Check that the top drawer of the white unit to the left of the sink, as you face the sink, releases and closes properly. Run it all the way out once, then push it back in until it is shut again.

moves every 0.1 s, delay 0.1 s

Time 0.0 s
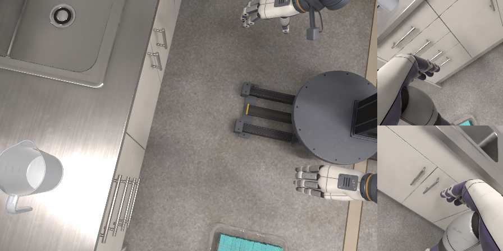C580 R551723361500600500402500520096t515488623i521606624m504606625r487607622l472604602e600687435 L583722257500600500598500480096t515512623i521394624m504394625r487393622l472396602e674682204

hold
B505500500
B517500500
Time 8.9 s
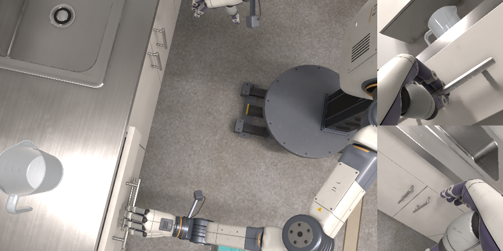C580 R517723368500600500402500520096t515488623i521606624m504606625r487607622l472604602e565687442 L458762233411543518542590491000t516457623i521448626m506452624r487449622l473441609e569713221

L557500487t504469483l500502500
L558500486
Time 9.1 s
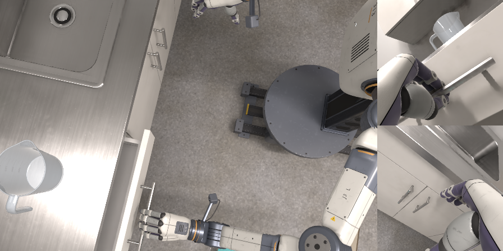C580 R516723368500600500402500520096t515488623i521606624m504606625r487607622l472604602e566687442 L472762230411542518541591491000t515457623i521447626m506452624r487449622l472441609e582709213

L559499486
L558499486l501503499
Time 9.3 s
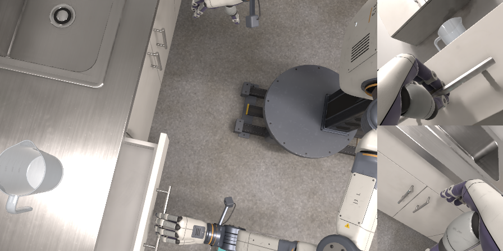C580 R517723368500600500402500520096t515488623i521606624m504606625r487607622l472604602e566687442 L481762228411542518541591491000t516457623i521447626m506452624r487449622l472441609e587708211

L557499486
L557499486e541486492
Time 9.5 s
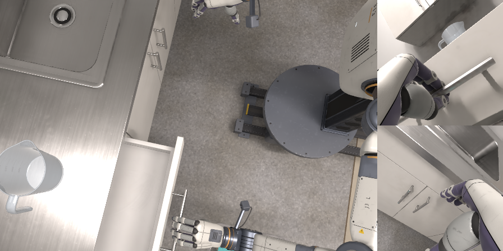C580 R517723368500600500402500520096t515488623i521606624m504606625r487607622l472604602e566687442 L492762225411543518542590491000t516457623i521448626m506452624r487449622l472441609e596705208

L558499486e540487494
L558499486e539486497
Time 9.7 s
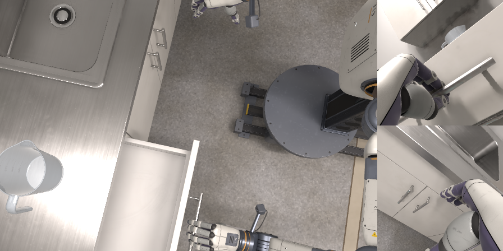C580 R517724368500600500402500520096t515488623i521606624m504606625r487607622l472604602e566688442 L504762223411543518542590491000t516457623i521447626m506452624r487449622l472441609e604702206

L559499486e536485499
L559499486e533484501
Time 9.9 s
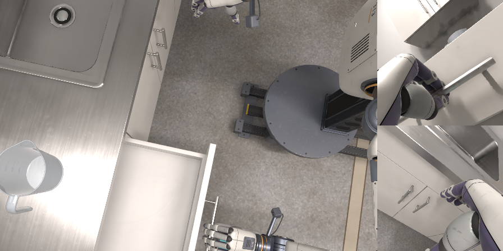C580 R517723368500600500402500520096t515488623i521606624m504606625r487607622l472604602e565688442 L516762220411543518541591491000t516457623i521448626m506452624r487449622l472441609e612700206

L558499486l500502500e529486502
L556499487e526487503
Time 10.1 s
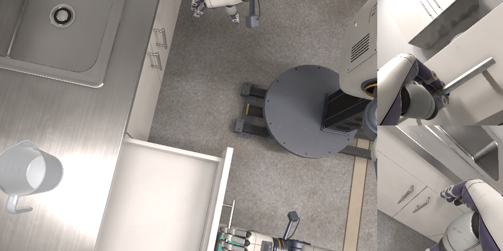C580 R517723368500600500402500520096t515488623i521606624m504606625r487607622l472604602e565687442 L528762218411543518541590491000t516457623i521448626m506452624r487449622l472441609e619696206

L553499487e524486504
L547499489l500503499
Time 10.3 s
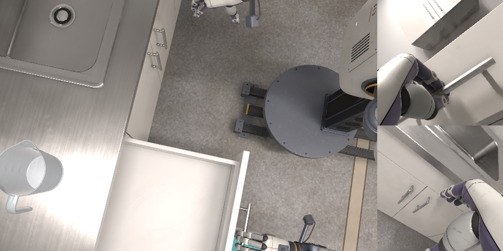C580 R517723368500600500402500520096t515488623i521606624m504606625r487607622l472604602e565687442 L542762215411543518541591491000t516457623i521448626m506452624r487449622l472441610e627692207

L537499491t503469483
L529499492
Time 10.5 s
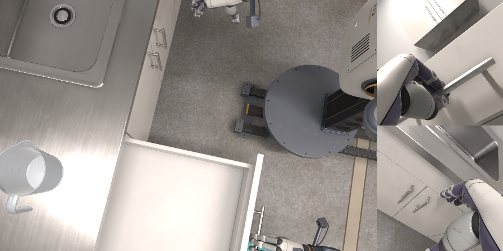C580 R517723368500600500402500520096t515488623i521606624m504606625r487607622l472604602e565688442 L548762214411543518542590491000t516457623i521448626m506452624r487449622l472441609e629691207

L521499494r501505498
L516499495
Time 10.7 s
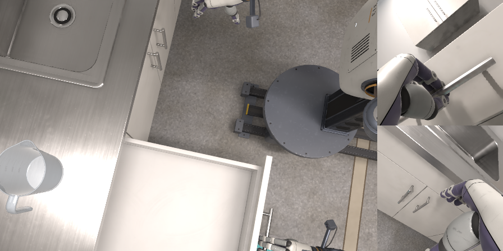C580 R517723368500600500402500520096t515488623i521606624m504606625r487607622l472604602e565687442 L553762212411542519541591491000t516457623i521448626m506452624r487449622l472441609e631690208

L512499496
L510499496
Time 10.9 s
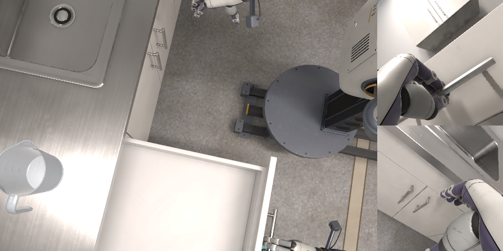C580 R517723368500600500402500520096t515488623i521606624m504606625r487607622l472604602e565687442 L556762212411542519541591491000t516457623i521448626m506452624r487449622l472441609e631689208

L508499497
hold
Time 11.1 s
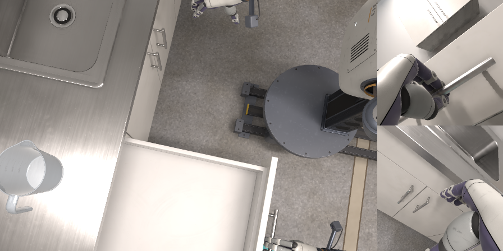C580 R516724368500600500402500520096t515488623i521606624m504606625r487607622l472604602e566687442 L556762212411542519541591491000t516457623i521447626m506452624r487449623l472441609e632689208

hold
L500499499t502476489i499516494m499506497r501504498l501502500
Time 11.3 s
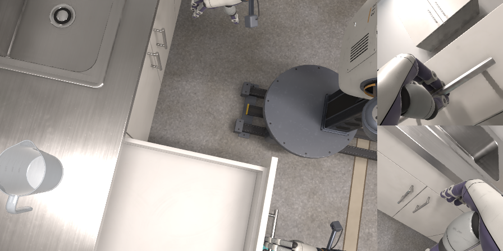C580 R516724368500600500402500520096t515488623i521606624m504606625r487607622l472604602e566687442 L556762212411542519541591491000t516457623i521447626m506452624r487448623l472441609e632689208

L491499501t500492497i500506498m500502499r500502499l500501500
L478499503t500501500i499499500m500499500r500499500l500499500
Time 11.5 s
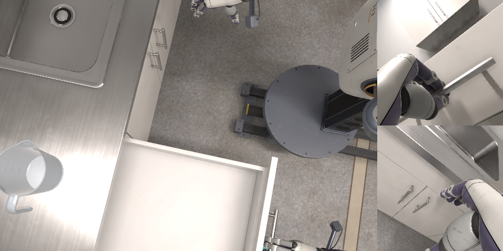C580 R517723368500600500402500520096t515488623i521606624m504606625r487607622l472604602e565687442 L556762212411543519542590491000t516457623i522447626m505452624r487449622l472441609e632689208

L463499507t500503499i499495500m501496500r500496500l500498500
L452499510t500504500i499491501m501494500r500493501l500494500
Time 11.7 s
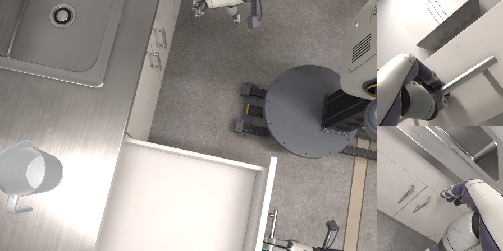C580 R517723368500600500402500520096t515488623i521606624m504606625r487607622l472604602e565687442 L551762212411543518542591491000t516460624i521450625m505452624r487449622l472441609e631690208

L445499513t500516500i500480502m501482502r500479501l501490500
L442499513i500479501m500481502r500484500
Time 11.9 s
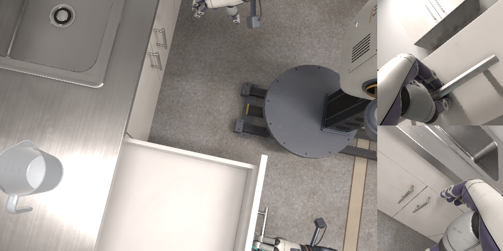C580 R517723368500600500402500520096t515488623i521606624m504606625r487607622l472604602e565687442 L542762214411543519542590491000t515463623i520450624m506449623r487445622l472438609e627691207

L443499513t500511501i500478500m499483501r500486499l500492500
L444498513i501480499m498487500r501492498
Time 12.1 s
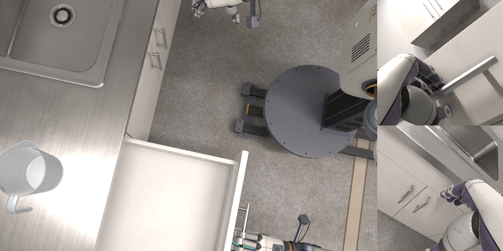C580 R517723368500600500402500520096t515488623i521606624m504606625r487607622l472604602e565687442 L530762217411542519542591491024t515475624i520437624m506436625r487432622l473431609e622694206

L444498513i501484500m498489500r501498499
L444499512i501487501m497491501r500501500
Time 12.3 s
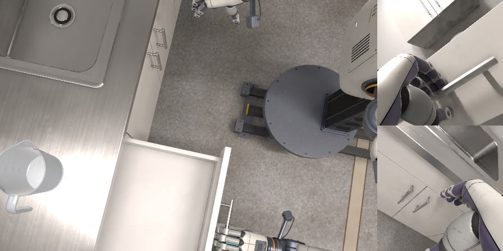C580 R517723368500600500402500520096t515488623i521606624m504606625r487607622l472604602e565687442 L518762220411542519541591491032t515476625i521429623m505430624r487428621l473428609e616697206

L444499513i501492502
L445499513m498498502
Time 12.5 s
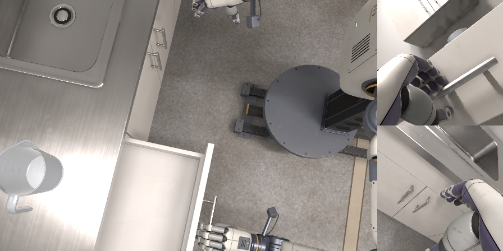C580 R517723368500600500402500520096t515488623i521606624m504606625r487607622l472604602e565687442 L506762222411542519541591491036t515476625i521425623m503425624r488429621l473428609e609700206

L445499512i500496502m499500501r500501500
L444499513i500498502m501504501
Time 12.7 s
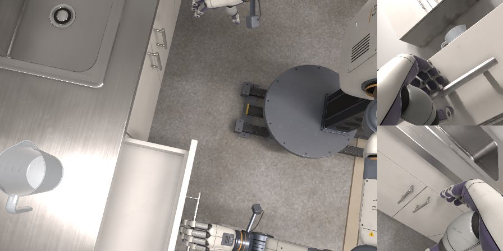C580 R517723368500600500402500520096t515488623i521606624m504606625r487607622l472604602e565687442 L495762224411542519541591491037t515476625i521424624m502424625r487429621l473428609e602703207

L444499513i500499502m501505500
L444499512i500500502m502505500e457511515
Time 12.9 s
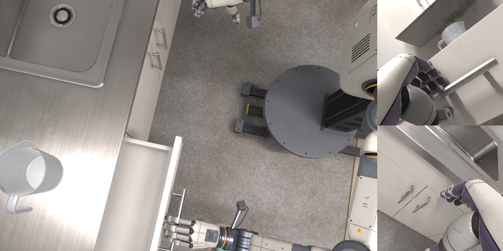C580 R517723368500600500402500520096t515488623i521606624m504606625r487607622l472604602e565687442 L484762227411542519541591491036t515476625i521425625m503426626r487430621l473428609e594706208

L444500512i500500501
L444500513i500501501
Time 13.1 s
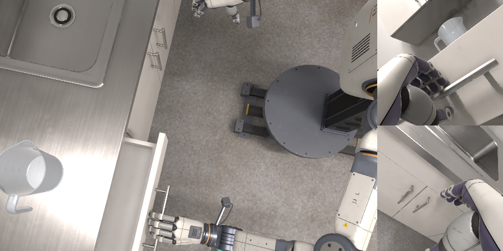C580 R517723368500600500402500520096t515488623i521606624m504606625r487607622l472604602e565687442 L472761229411542519541591491033t515476625i521427626m504429626r487430621l473428609e585709211

L445501512i499500500
L449501511i500501500
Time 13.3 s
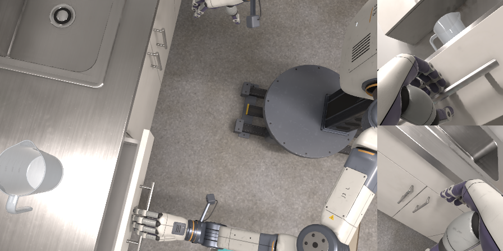C580 R517723368500600500402500520096t515488623i521606624m504606625r487607622l472604602e565687442 L458761232411542519541591491032t515476625i521428626m504430626r487430621l473428609e572713219

L456501510
L465501508i500501500
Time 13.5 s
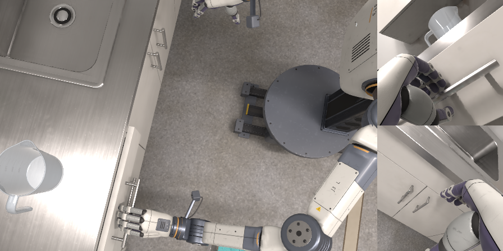C580 R517723368500600500402500520096t515488623i521606624m504606625r487607622l472604602e565687442 L451761234411542519541591491032t515476625i521429626m504430626r487430621l473428609e568714221

L473501507e476506521
L480501505e482504517
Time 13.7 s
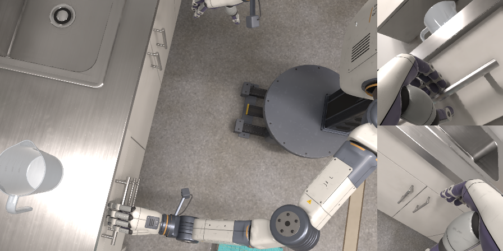C580 R517723368500600500402500520096t515488623i521606624m504606625r487607622l472604602e565687442 L444761236411542519541591491031t515476625i521430626m504430626r487430621l473428609e562717226

L484500503i500499500
L489500502
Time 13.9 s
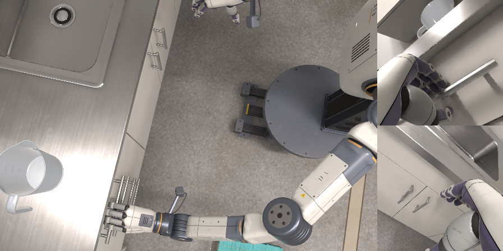C580 R517723368500600500402500520096t515488623i521606624m504606625r487607622l472604602e565687442 L440761237411542519541591491031t515476625i521430626m504430626r487430621l473428609e558718230

L493500501i500500499
L496501501
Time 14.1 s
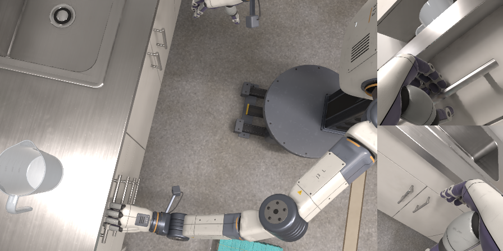C580 R517723368500600500402500520096t515488623i521606624m504606625r487607622l472604602e565687442 L438761237411542519541591491030t515476625i521432625m504430625r487430621l473428609e556719232

hold
hold
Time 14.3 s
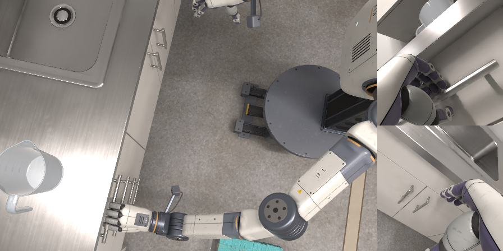C580 R517723368500600500402500520096t515488623i521606624m504606625r487607622l472604602e565687442 L438761237411542519541591491029t515476625i521433624m504432625r487430621l473428609e556719233

L498502500i500497501
L499502500t500506500i500490502m500492501r500494500l500494500
L503501499t500512500i500481501m499483500r500488500l501491500
L510500497i500479500l500491500
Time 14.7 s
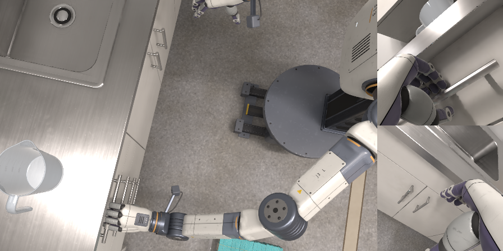C580 R517723368500600500402500520096t515488623i521606624m504606625r487607622l472604602e565687442 L438761237411542519541591491031t515477625i521432625m504431625r487429621l473427609e556719233

L521496495i500480499m500485499l500493500
L532495493i500491499m500497500
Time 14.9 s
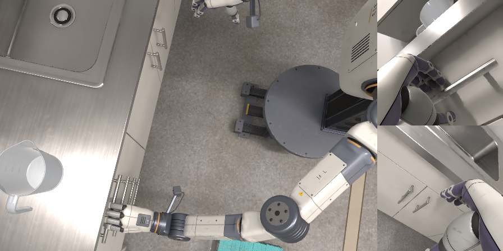C580 R517723368500600500402500520096t515488623i521606624m504606625r487607622l472604602e565687442 L440761236411542519541591492052t515485625i521419626m504418625r487420621l473420609e558718231

L542492490i500503500m500503500
L547491490i500508501m500505501
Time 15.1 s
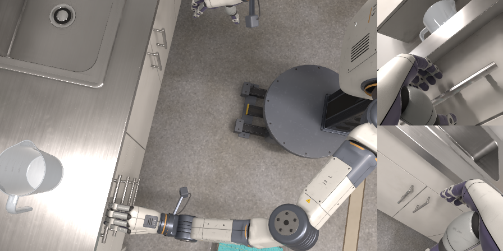C580 R517723368500600500402500520096t515488623i521606624m504606625r487607622l472604602e565687442 L446760235411542518542591491062t515488625i521410625m504413625r487418621l473416609e563715225

L547490490500501500500
L545490491
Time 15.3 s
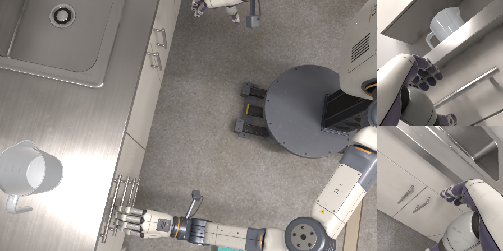C580 R517723368500600500402500520096t515488623i521606624m504606625r487607622l472604602e566687442 L456758233411542518541591492058t515488625i521414625m504417625r487418621l473416609e572712218

L538491492
L532493493
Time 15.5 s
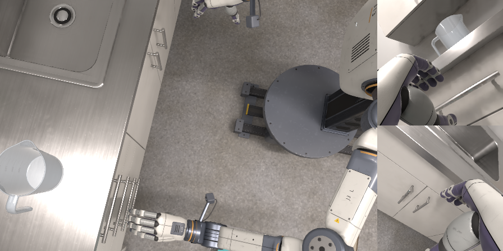C580 R517723368500600500402500520096t515488623i521606624m504606625r487607622l472604602e566687442 L465756231411542518541591491056t515488625i521418626m504418626r487418621l473416609e581709213

L523494495
L515496497
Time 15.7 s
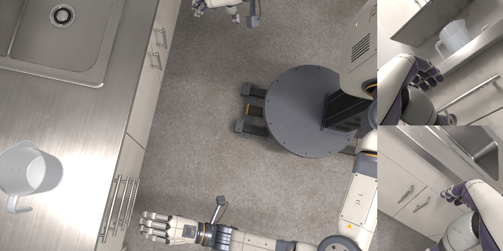C580 R517723368500600500402500520096t515488623i521606624m504606625r487607622l472604602e566687442 L474754229411542518541591491056t515488625i521418626m504418626r487418621l473416609e590706210

L507498498
hold
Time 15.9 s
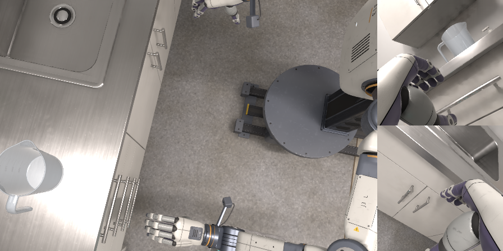C580 R517723368500600500402500520096t515488623i521606624m504606625r487607622l472604602e566687442 L476753229411542519541591491056t515488625i521418626m504418626r487418621l473416609e591706209

L500500500
hold
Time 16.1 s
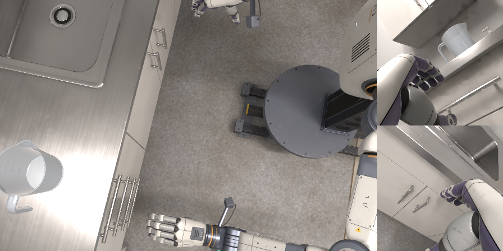C580 R517723368500600500402500520096t515488623i521606624m504606625r487607622l472604602e566687442 L477753229411542519541591491056t515488625i521418626m504418626r487418621l473416609e592706209

hold
hold
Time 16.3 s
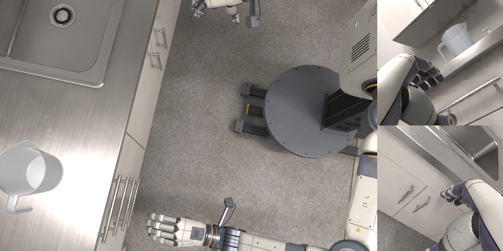C580 R517723368500600500402500520096t515488623i521606624m504606625r487607622l472604602e565687442 L477753229411542519541591491056t515488625i521418626m504418626r487418621l473416609e592706209

hold
hold
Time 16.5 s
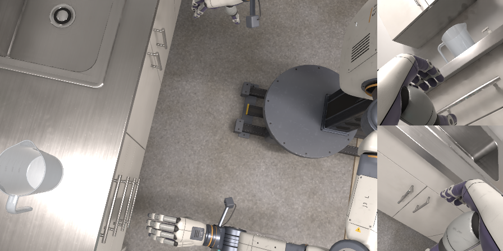C580 R517723368500600500402500520096t515488623i521606624m504606625r487607622l472604602e565687442 L477753229411542519541591491056t515488625i521418626m504418626r487418621l473416609e592706209

hold
hold
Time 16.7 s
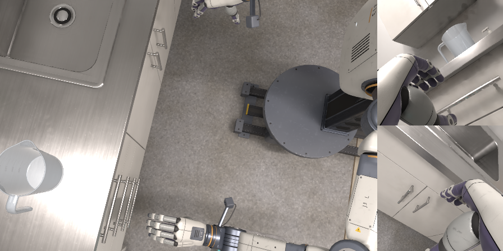C580 R517723368500600500402500520096t515488623i521606624m504606625r487607622l472604602e565687442 L477753229411542519541591491056t515488625i521418626m504418626r487418621l473416609e592706209

hold
hold
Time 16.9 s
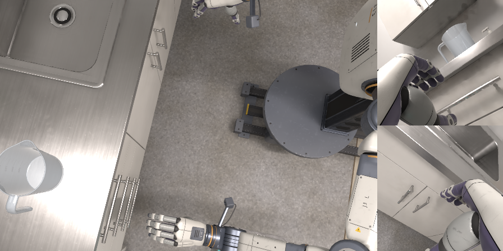C580 R517723368500600500402500520096t515488623i521606624m504606625r487607622l472604602e565687442 L477753229411542519541591491056t515488625i521418626m504418626r487418621l473416609e592706209

done
